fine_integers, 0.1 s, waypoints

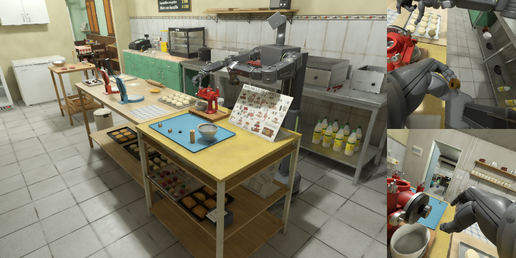R 642 -234 204, 28 55 -79, 82 29 49, 32, tips 12 9 105, 12 70 105, 5 37 62, -8 34 55, -18 33 50. L 378 -40 249, -77 -17 -61, -51 74 44, 22, tips 13 -21 104, 20 -56 106, 6 -57 105, -8 -36 47, -18 -35 43. Base. Camera 1283 1709 765, -27 -87 -42, -95 31 -3
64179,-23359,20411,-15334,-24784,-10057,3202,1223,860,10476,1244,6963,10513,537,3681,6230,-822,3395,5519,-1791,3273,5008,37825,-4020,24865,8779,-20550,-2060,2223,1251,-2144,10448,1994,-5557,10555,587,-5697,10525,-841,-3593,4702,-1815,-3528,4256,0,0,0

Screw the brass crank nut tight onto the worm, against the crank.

64432,-22524,19814,-14965,-25014,-10044,3190,1277,911,10474,1268,6921,10511,507,3658,6203,-825,3397,5562,-1730,3270,5009,40437,-2408,23690,10676,-17869,-1608,786,1383,-3353,10147,1938,-4991,10379,550,-5042,10303,-792,-3467,4726,-1782,-3529,4247,-21,9,2
